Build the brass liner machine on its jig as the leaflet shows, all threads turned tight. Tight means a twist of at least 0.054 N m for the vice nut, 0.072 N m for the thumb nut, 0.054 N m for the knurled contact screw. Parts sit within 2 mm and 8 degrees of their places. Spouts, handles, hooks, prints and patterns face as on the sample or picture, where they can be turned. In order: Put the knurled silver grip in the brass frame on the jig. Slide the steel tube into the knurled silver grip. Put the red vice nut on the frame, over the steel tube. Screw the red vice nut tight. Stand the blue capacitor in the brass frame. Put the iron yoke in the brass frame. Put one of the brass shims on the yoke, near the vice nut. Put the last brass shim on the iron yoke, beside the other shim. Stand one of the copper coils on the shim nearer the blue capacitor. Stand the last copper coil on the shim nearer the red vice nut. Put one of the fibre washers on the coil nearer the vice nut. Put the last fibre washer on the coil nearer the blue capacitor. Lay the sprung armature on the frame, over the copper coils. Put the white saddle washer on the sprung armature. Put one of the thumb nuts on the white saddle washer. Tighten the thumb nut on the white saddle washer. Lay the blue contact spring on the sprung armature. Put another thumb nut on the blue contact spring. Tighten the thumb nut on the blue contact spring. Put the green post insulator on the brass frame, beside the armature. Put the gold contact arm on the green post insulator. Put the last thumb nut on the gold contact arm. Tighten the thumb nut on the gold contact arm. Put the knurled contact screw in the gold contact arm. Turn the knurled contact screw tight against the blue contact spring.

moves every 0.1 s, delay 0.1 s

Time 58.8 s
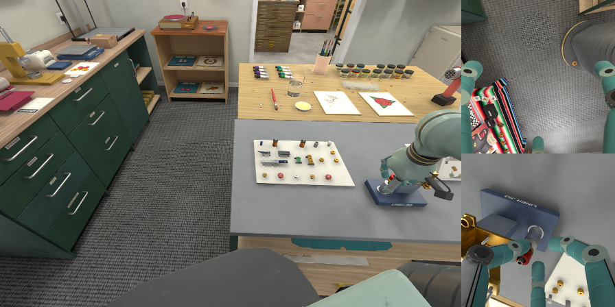C545 R621620336522596520406515532029t500480646i520511646m480512647e640565263 L370544271500600500595500530142t500582647i571459647m429459647e384490202 E482545

R504498505t500497501
R503499509e499501509
R505499508m499498500
R508499506t500499500m498497500
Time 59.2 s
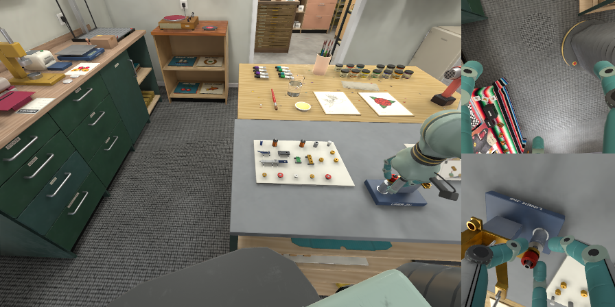C545 R623620338522596520406515531030t500477647i520511646m481514647e640566262 L370544271500600500595500530142t500582647i571459647m429459647e384490202 E482545

R509499504m498496500
R509499503
R499499508m499494499
R490498512
